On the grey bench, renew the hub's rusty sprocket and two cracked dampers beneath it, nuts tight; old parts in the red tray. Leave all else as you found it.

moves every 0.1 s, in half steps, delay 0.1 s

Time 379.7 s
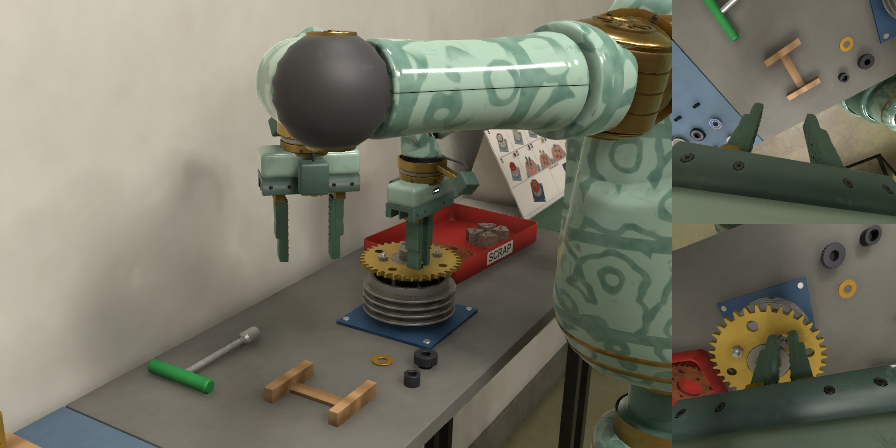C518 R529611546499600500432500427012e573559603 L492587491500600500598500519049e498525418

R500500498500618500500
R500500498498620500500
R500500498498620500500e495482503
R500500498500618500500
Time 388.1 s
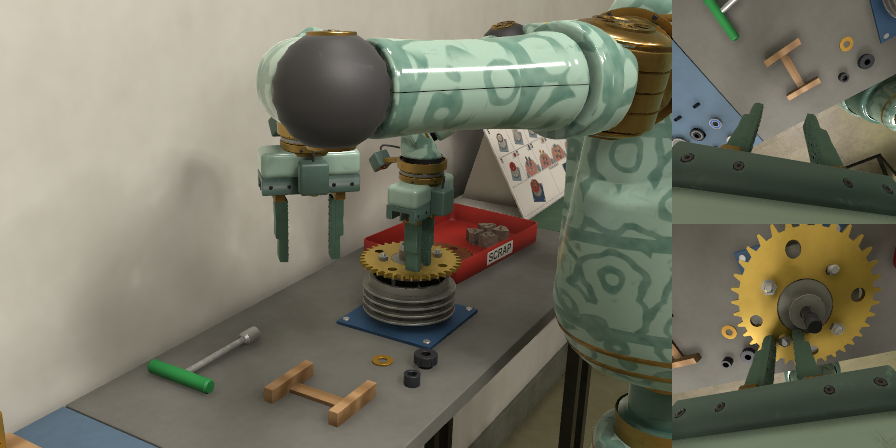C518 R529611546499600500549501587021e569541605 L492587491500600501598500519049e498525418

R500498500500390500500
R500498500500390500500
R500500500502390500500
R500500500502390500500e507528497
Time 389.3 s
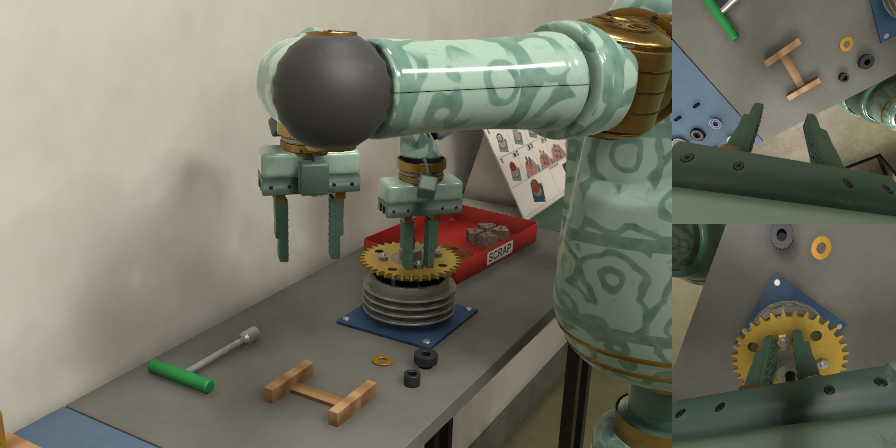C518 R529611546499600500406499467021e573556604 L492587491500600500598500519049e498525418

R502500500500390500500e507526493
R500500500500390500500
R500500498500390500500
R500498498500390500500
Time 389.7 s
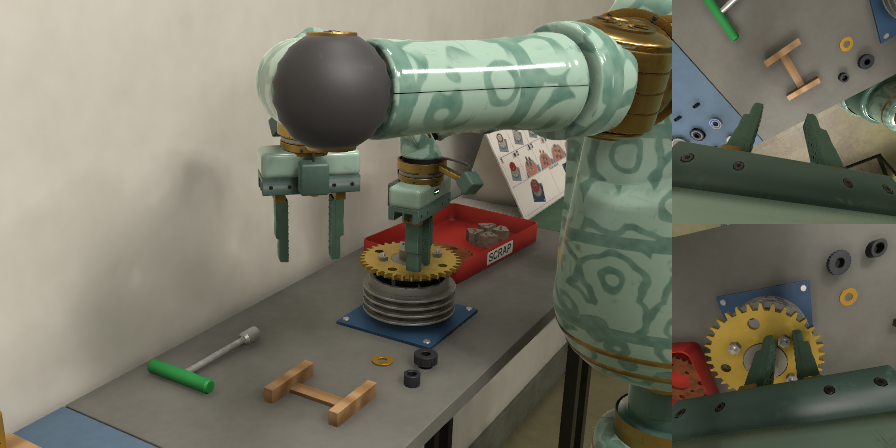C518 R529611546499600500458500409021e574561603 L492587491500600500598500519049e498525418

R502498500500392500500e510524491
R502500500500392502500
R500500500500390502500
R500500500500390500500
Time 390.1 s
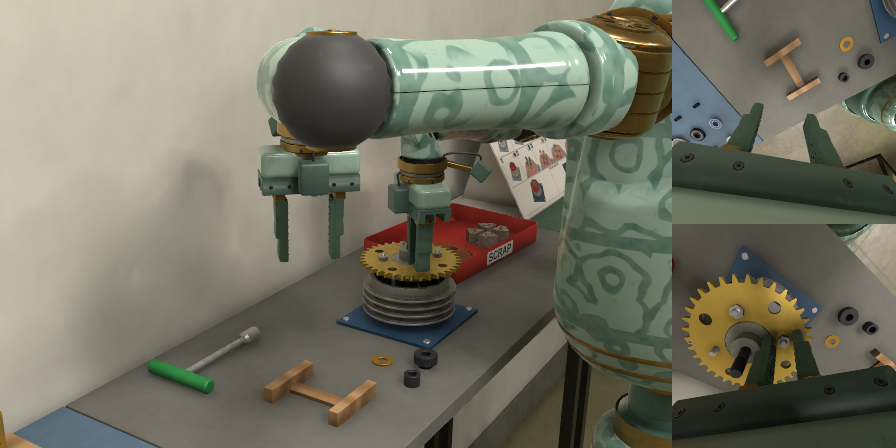C518 R529611546499600500536500407021e576566601 L492587491500600500598500519049e498525418

R500500500500390500500e506522489
R502500500500392500500
R502500500500418500500
R500498500500462502500
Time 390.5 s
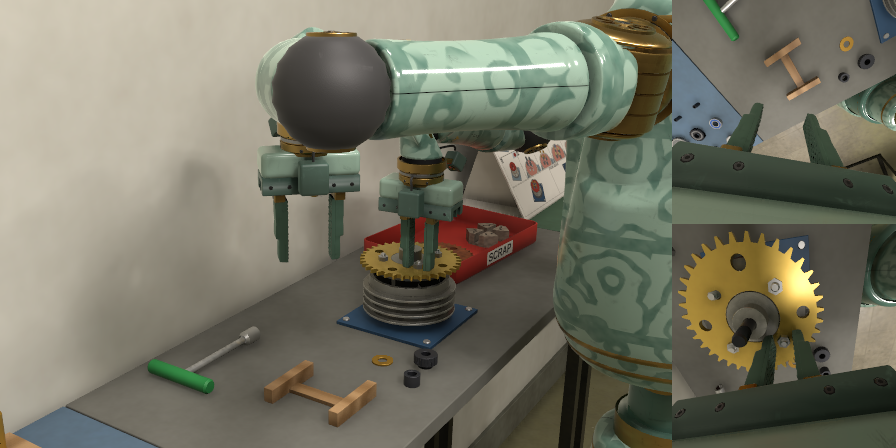C518 R529611546500600500592500460021e577570599 L492587491500600500598500519049e498525418

hold
R502500500500500500488
hold
hold
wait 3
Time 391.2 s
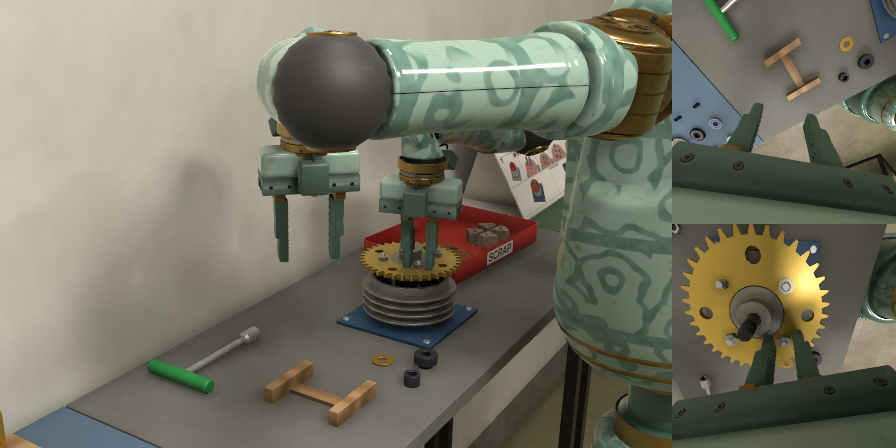C518 R529611546499600500595501468021e578571599 L492587491500600500598500519049e498525418

hold
hold
R500500500500500500497
R500500500500528500505
R500500500500572500500e495488505
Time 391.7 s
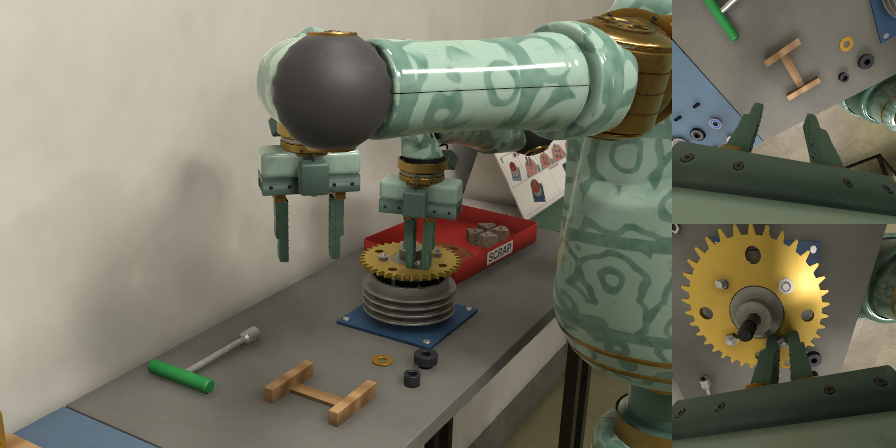C518 R529611546499600500594501466012e578571599 L492587491500600500598500519049e498525418

R500500500500602500500
R500500500500610500500
R500500500500610500500e493480507
R500500500500610500500
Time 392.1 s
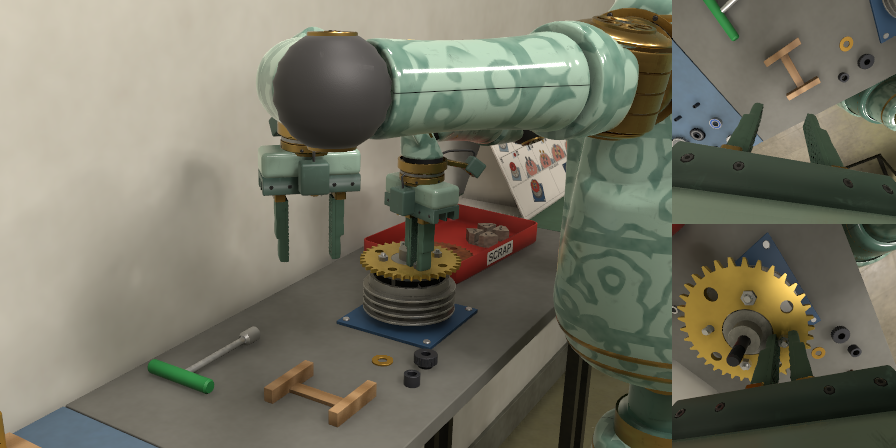C518 R529611546499600500548500412012e576567601 L492587491500600500598500519049e498525418

R500500500500612500500
R500500500500612498500e491480507
R500500500500610498500
R500500500500610500500
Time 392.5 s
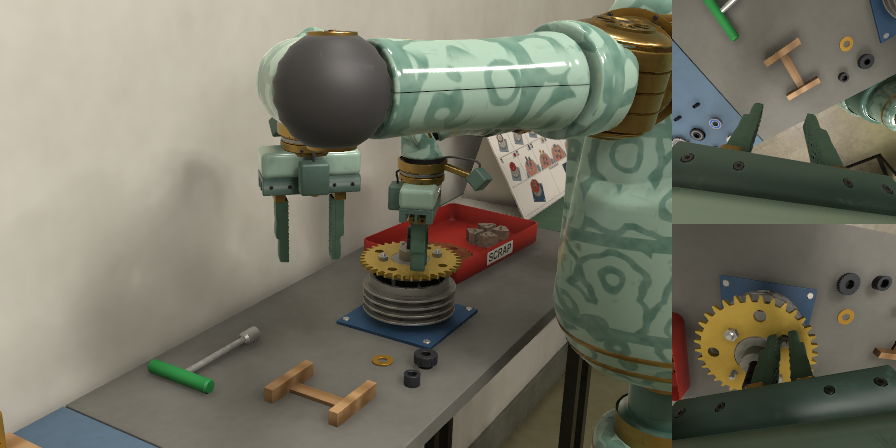C518 R529611546499600500469500405012e575563602 L492587491500600500598500519049e498525418

R500500500500610500500
R500500500500612500500e493482503
R500500500500612500500
R500498500500612500500
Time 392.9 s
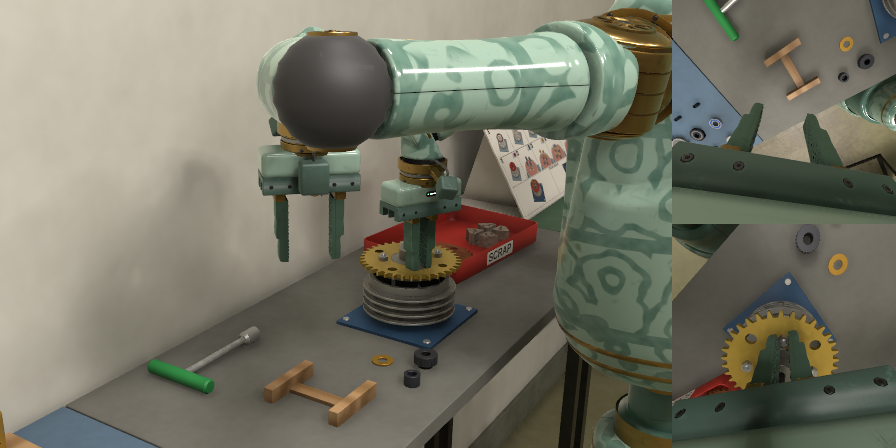C518 R529611546499600500415499448012e573558604 L492587491500600500598500519049e498525418

R500498500500610500500
R500498500500610500500e493482503
R500498500500610500500
R500498498500612500500
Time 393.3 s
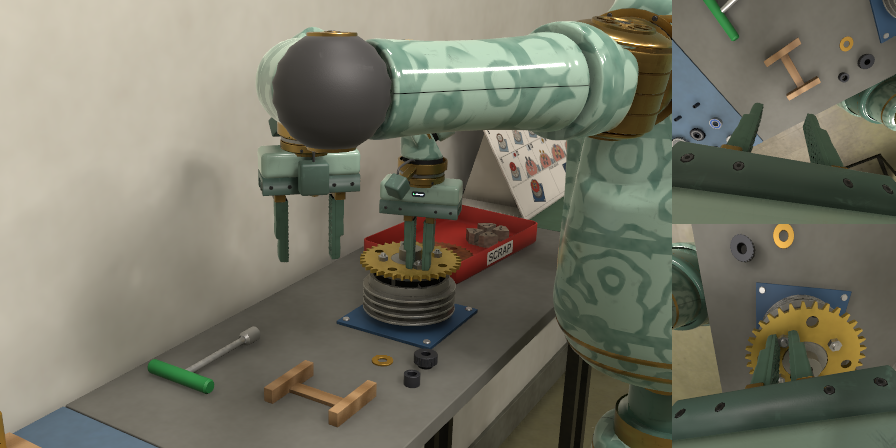C518 R529611546499600500404499527012e572553605 L492587491500600500598500519049e498525418

R500498498500612500500
R500498498498612500500e496480501
R500498498498610500500
R500498498498610500500
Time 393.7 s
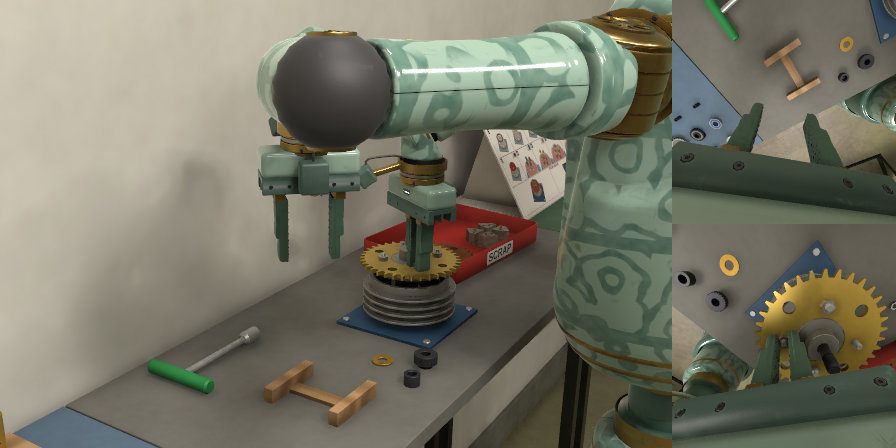C518 R529612546499600500463499593012e571549605 L492587491500600500598500519049e498525418

R502498498500612500500
R502498498500612500500e494480499
R500500500500482500500
hold
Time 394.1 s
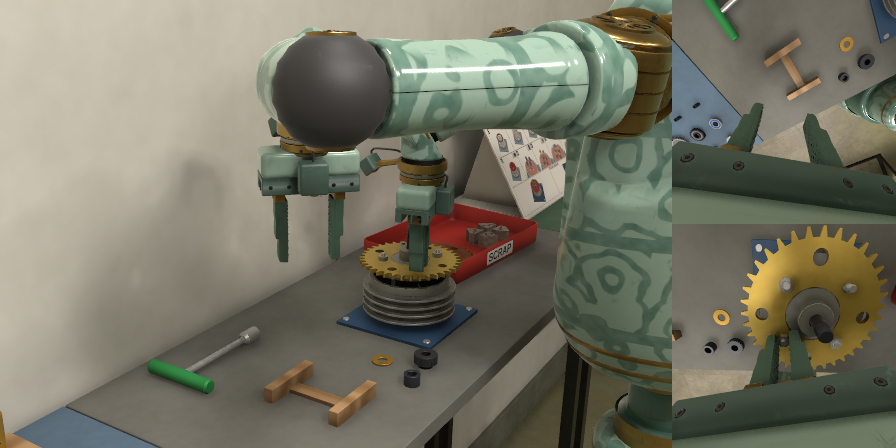C518 R529612546499600501533500594014e569544605 L492587491500600500598500519049e498525418

hold
hold
hold
R500500500500498500511
hold
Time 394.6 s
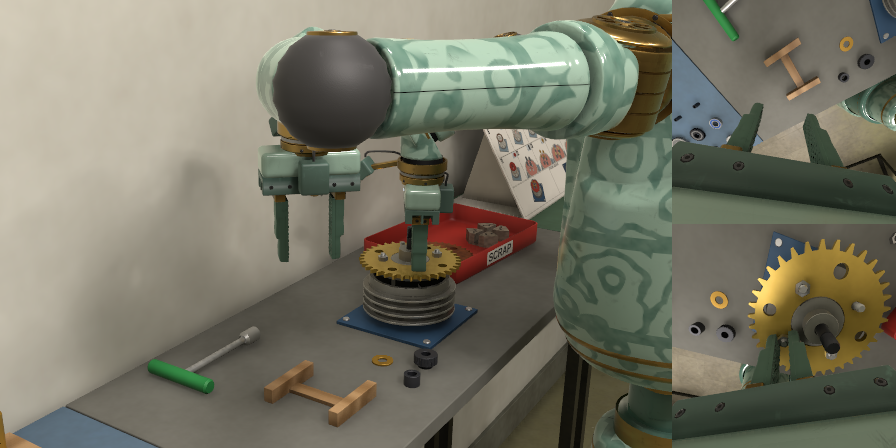C518 R529612546499600500505500600012e570546605 L492587491500600500598500519049e498525418

hold
hold
R500494500
R500478500
R500460498
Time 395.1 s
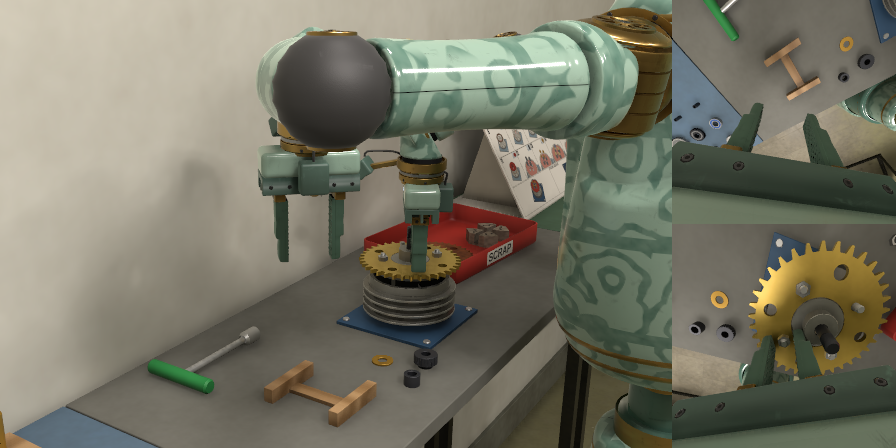C518 R529611546499600500505500600023e570545605 L492587491500600500598500519049e498525418

R502450498
R499450506500494500500
R488454535500470500500
R477462567500442500500
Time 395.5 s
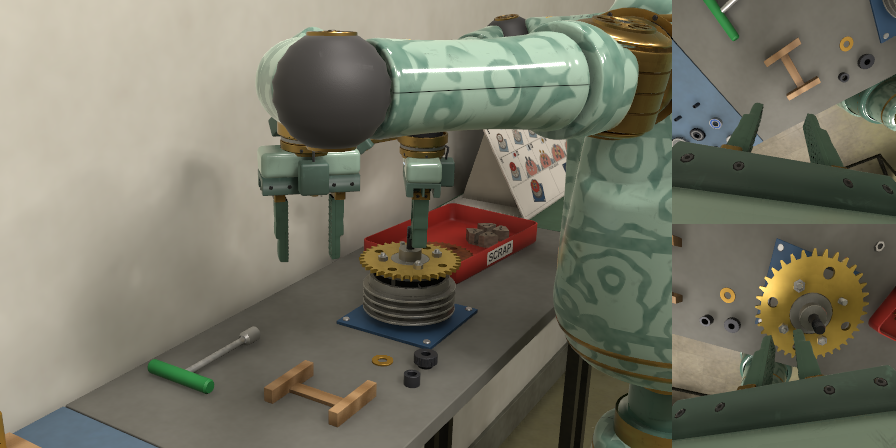C518 R529602546499600500503500600023e569539606 L492587491500600501598500519049e498525418

R466490594500428500500
R462522605500424500500
R462546607502424500500
R463558603502424500500
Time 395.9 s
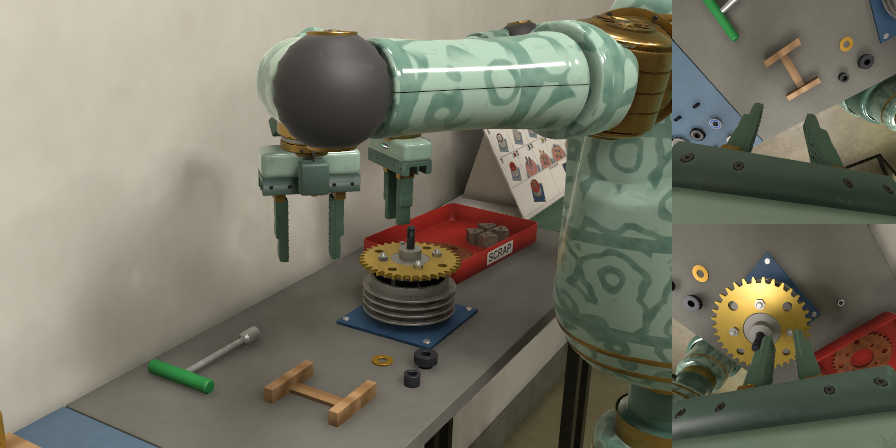C518 R521601567499600499450500587023e576541614 L492587491500600501598500519049e498525418

R466570598502424500500
R468578592502424500500
R476584573502424502500
R482584548502430502500
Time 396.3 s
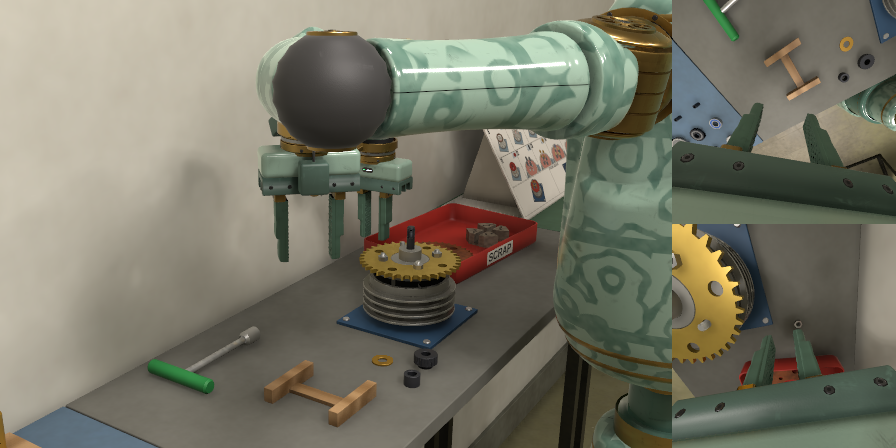C518 R514615587500600500412500548023e581554614 L492587491500600501598500519049e498525418

R490566525502456502500
R497546508
R500528498
R500518498
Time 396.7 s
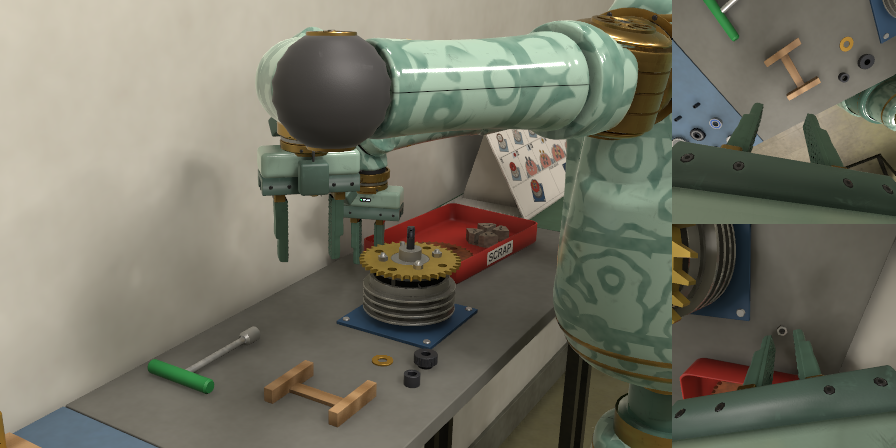C518 R512627592500600500403500523023e582562611 L492587491500600500598500519049e498525418

R500508500
hold
hold
R504506501
R508514503500502500500
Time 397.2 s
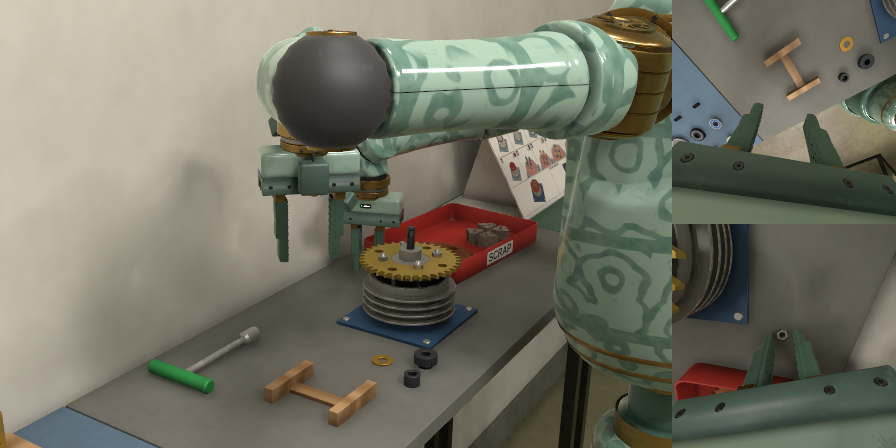C518 R512630591499600500403499523023e582563610 L492587491500600500598500519049e498525418

R506522503
R502526502
R500522498
R500512498
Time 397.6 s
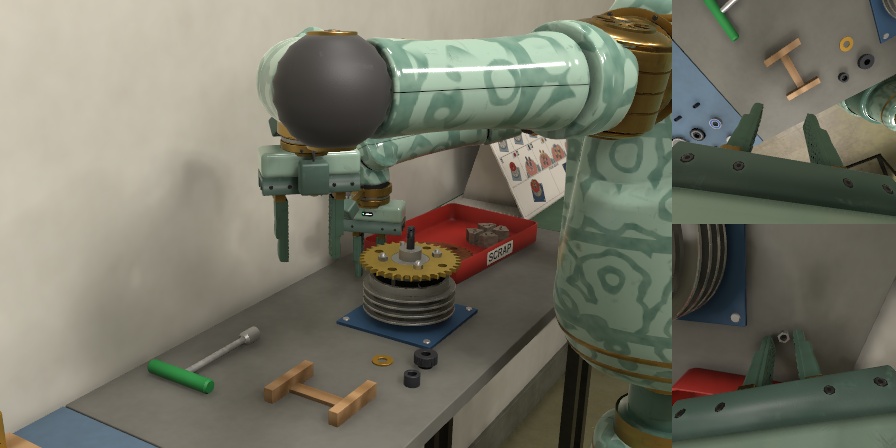C518 R513634592499600500403499524023e582565609 L492587491500600500598500519049e498525418

hold
R502500500500500500486
hold
hold
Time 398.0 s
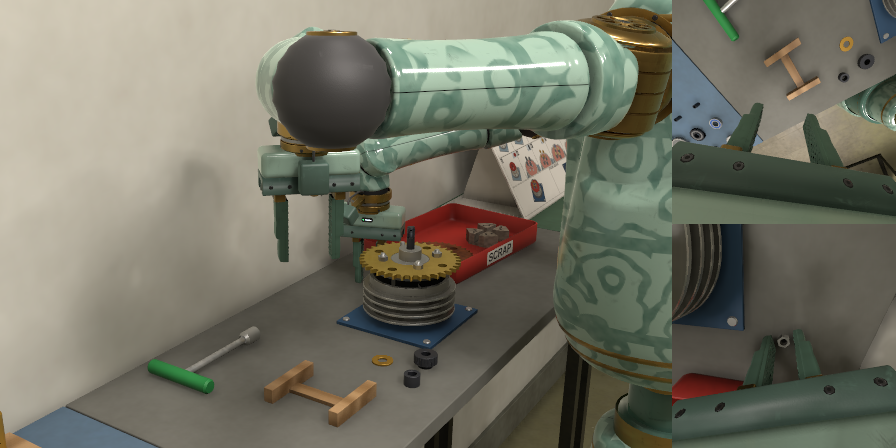C518 R513636592499600500403499524023e582566609 L492587491500600500598500519049e498525418

hold
hold
R500500500500500500497
R500500500500500500505
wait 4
R500480500
R500458498500492500500
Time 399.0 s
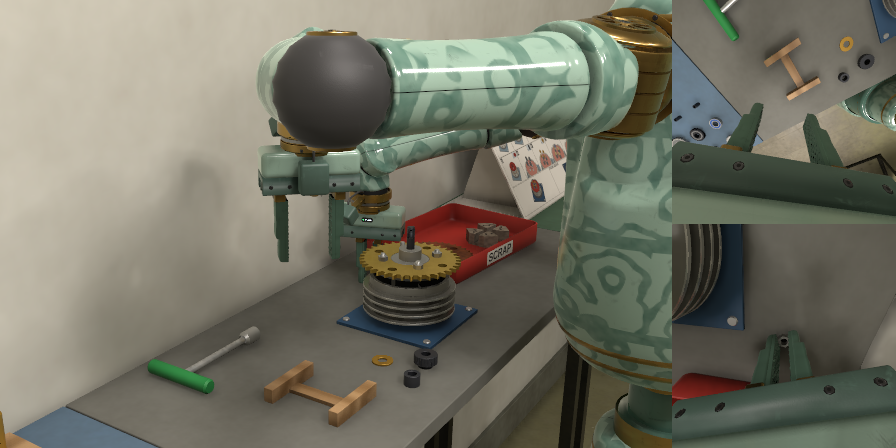C518 R513636592500600500403500524012e582566608 L492587491500600500598500519049e498525418

R503446492500456500500
R509446485500414500500
R512444478500394500500
R515440472500390500500
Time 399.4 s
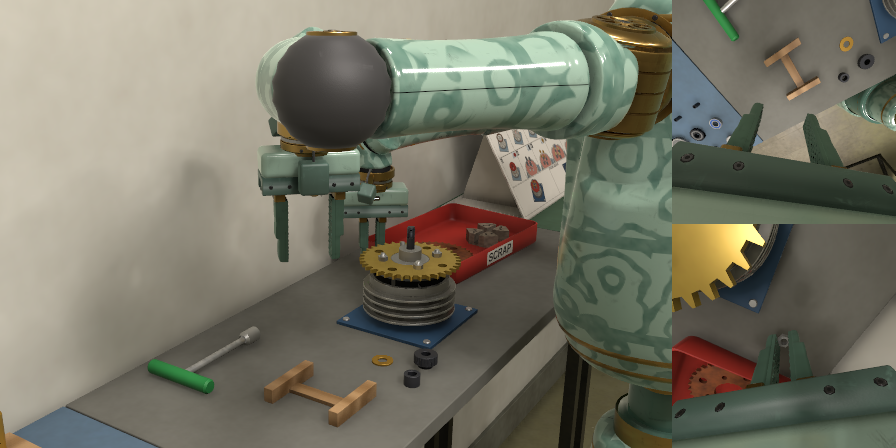C518 R513626590499600500400499493012e583562612 L492587491500600500598500519049e498525418

R517440468500392498500
R516440464500390498500
R516442462500390500500
R519444461500390500500
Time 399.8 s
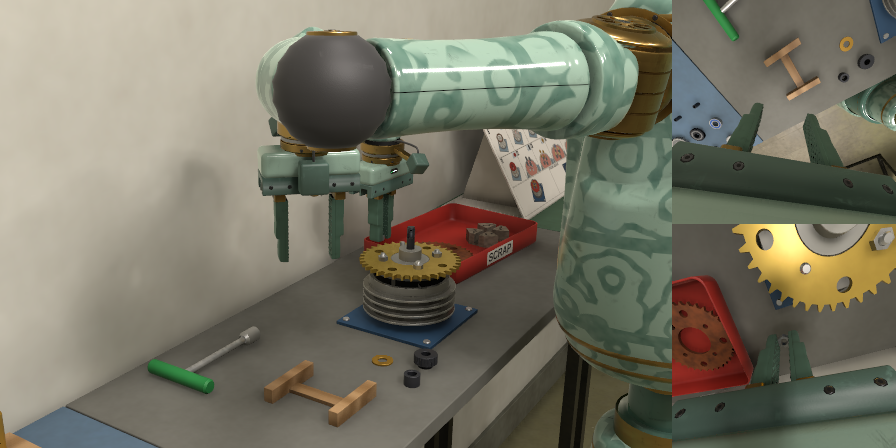C518 R517614584499600501436500423012e583558614 L492587491500600500598500519049e498525418

R521444461500390500500
R521446459500390498500
R519448459500392498500
R519454459500392498500
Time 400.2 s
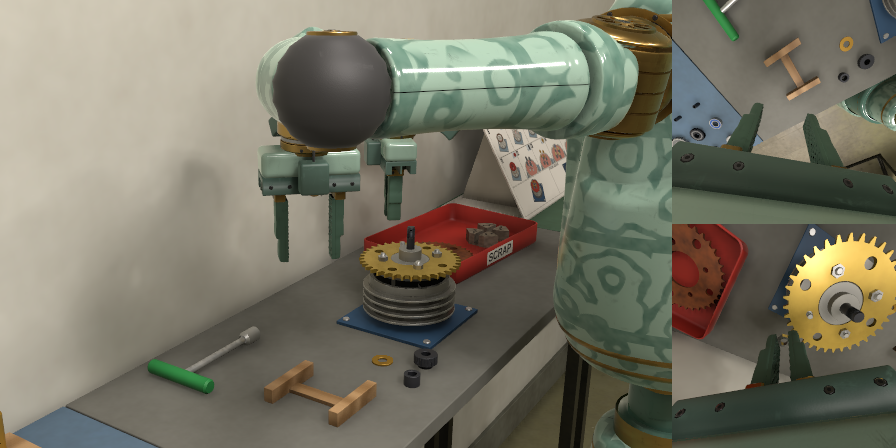C518 R521600574499600501523501403012e582554615 L492587491500600500598500519049e498525418

R518470463498390500500e490510486
R515488468498398500500e495526483
R511516482500436500500
R503538492500476500500
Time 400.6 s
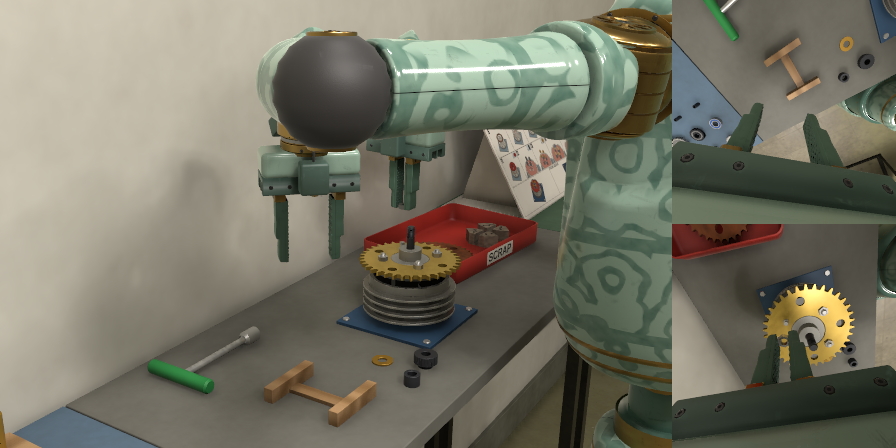C518 R525595567499600500583501444012e580556613 L492587491500600500598500519049e498525418

R502544498
R502536500
R500526500
R500516500
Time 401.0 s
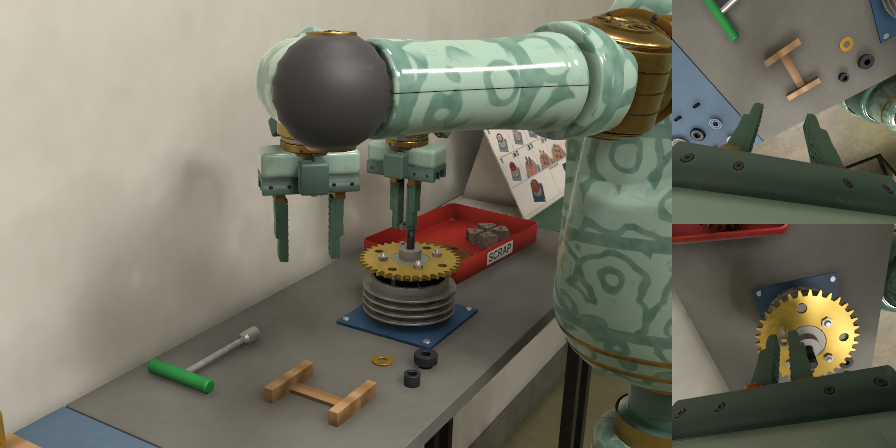C518 R525604567499600500585501448012e582563610 L492587491500600500598500519049e498525418

hold
hold
hold
R500502500
R498506500502502498500
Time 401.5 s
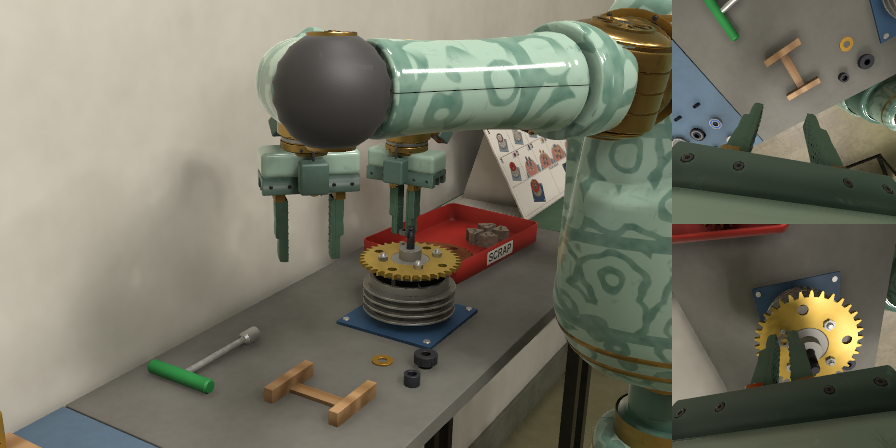C518 R525605566499600500585501448012e582564610 L492587491500600500598500519049e498525418

R498508500
R500508500
R500508498
R500508500
